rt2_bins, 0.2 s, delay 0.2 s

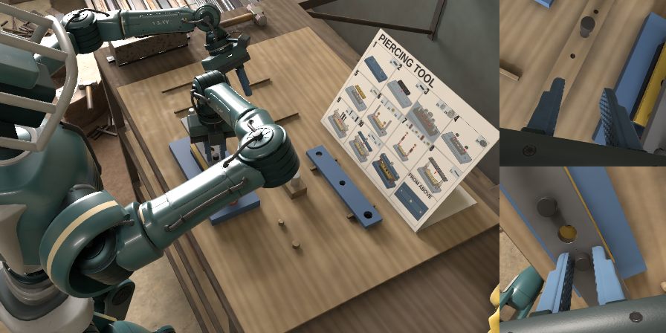R 426 -53 127, -1 -1 -100, 86 -52 0, 22. L 582 28 165, -2 -55 -83, -100 2 1, 38. Base. Camera -82 -723 1065, 44 48 -76, 73 -68 -1

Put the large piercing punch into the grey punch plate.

0 128 128 135 128 128 128 205 127 102 117 113 128 127 168 128 128 128
